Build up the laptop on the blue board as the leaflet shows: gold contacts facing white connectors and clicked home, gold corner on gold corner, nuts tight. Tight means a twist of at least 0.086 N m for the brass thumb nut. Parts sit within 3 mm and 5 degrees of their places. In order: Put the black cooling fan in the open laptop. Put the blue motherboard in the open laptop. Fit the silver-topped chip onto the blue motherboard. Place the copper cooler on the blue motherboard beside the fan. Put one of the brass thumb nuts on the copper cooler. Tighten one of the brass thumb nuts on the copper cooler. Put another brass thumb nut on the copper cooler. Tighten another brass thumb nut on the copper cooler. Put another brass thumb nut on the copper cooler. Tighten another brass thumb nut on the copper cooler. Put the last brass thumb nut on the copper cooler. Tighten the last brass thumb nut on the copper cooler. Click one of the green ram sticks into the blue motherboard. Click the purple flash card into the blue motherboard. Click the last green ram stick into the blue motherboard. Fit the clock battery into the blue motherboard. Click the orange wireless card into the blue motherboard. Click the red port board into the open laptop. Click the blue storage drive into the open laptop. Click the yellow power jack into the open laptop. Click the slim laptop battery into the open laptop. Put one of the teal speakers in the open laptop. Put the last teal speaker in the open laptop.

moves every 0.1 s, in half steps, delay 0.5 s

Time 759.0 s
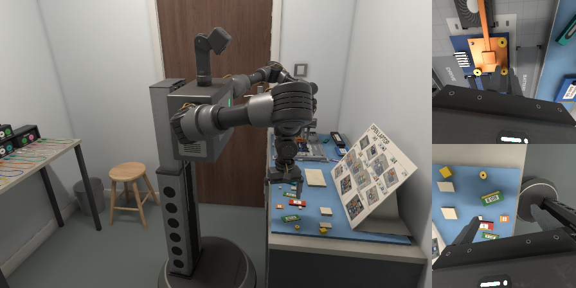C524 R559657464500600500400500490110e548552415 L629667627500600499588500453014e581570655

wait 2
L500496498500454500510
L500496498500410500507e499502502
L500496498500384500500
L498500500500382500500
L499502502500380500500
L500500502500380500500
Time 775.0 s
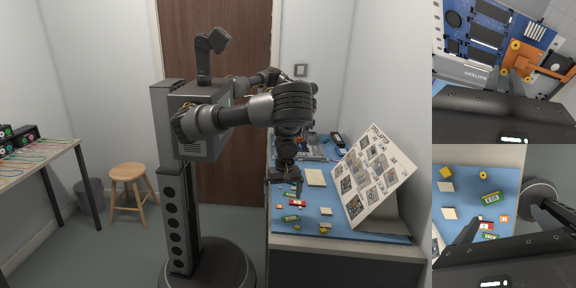C524 R559657464500600500400500490110e548552415 L629667627501600500484500599022e580578658

L500498498500382500500
L500500500500380500500e503496495
L500500500500382500500
L500500500500382500500
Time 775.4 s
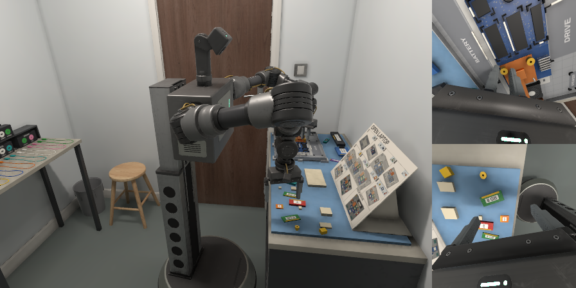C524 R559657464500600500400500490110e548552415 L629667627500600500417500556022e580577657

L498502500500382500500e500502500
L500500500500382500500e503494495
L500498498500382500500
L500498498500382500500e500504500
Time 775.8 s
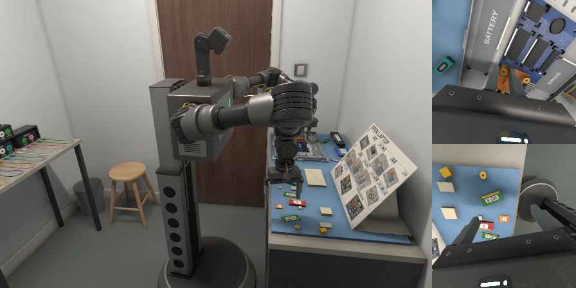C524 R559657464500600500400500490110e548552415 L629667627500600501401500488022e581577657

L498500500500382500500
L500500500500380500500
L500500500500388500500
L500500500498426500500
